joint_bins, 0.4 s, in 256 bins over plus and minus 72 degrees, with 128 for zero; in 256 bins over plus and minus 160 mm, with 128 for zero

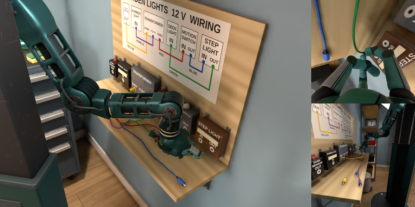R joints 92 19 80 0 -99 -35, 119 -485 57, 35 -54 -77, 42 -65 64, 21, tips 0 29 104, 12 7 149, -12 7 150. Torso joints 831. Base. Camera -538 -442 690, 82 11 -56, 15 -99 3

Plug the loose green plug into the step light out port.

134 146 102 128 137 85 11 128 128 128 128 128 128 128 128 128 128 128 128 128
